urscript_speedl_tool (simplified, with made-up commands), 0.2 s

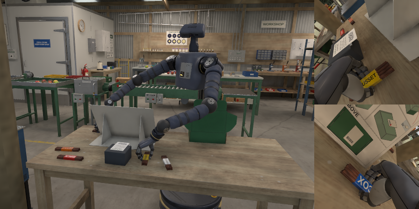R -407 596 1650, -17 99 3, -17 0 -98, 28, tips 16 26 124, 21 70 125, 4 68 125, -13 67 121, -27 65 109. L -54 595 1217, 3 100 0, 99 -3 -15, 28, tips 16 -25 124, 21 -69 126, 4 -68 125, -12 -67 122, -28 -66 110. Base. Camera 611, 0 23 97, 100 -2 0

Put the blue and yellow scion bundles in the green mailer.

right: speedl(in_tool([-0.012, 0.003, -0.066, 0.00, 0.00, 0.00]), a=5)
right: rq_move(221)
right: set_thumb([-0.005, 0.000, 0.003])
right: set_index([0.000, 0.000, 0.000])
right: set_middle([0.000, 0.000, 0.000])
right: set_ring([0.000, 0.000, 0.000])
right: set_little([0.000, 0.000, 0.000])
left: speedl(in_tool([0.000, 0.003, -0.066, 0.00, 0.00, 0.00]), a=5)
left: rq_move(220)
left: set_thumb([-0.002, -0.006, -0.002])
left: set_index([0.000, 0.000, 0.000])
left: set_middle([0.000, 0.000, 0.000])
left: set_ring([0.000, 0.006, -0.004])
left: set_little([0.000, 0.000, 0.000])
set_base([0.000, 0.000, 0.00])
